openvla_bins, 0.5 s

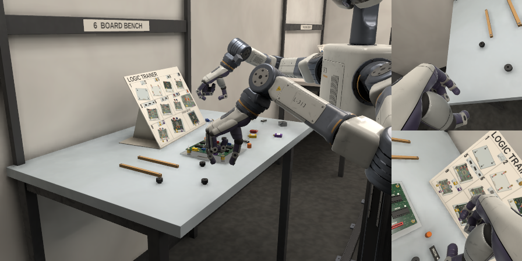R 64 -115 1425, 1 96 27, -100 1 -3, 29, tips 16 17 107, 16 78 108, 6 43 74, -10 40 66, -21 39 60. L 66 72 903, 1 96 27, 99 3 -15, 18, tips 15 -23 124, 16 -70 126, 7 -43 74, -10 -41 66, -22 -39 59. Base. Camera 433, 0 -96 -27

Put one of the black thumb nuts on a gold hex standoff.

128 128 128 128 128 128 78 128 128 128 128 128 128 128 128 128 128 128 128 128 128 128 110 150 210 129 193 147 49 128 128 128 128 128 128 128 128 128 128 128 128 128 128 128 128 128 128
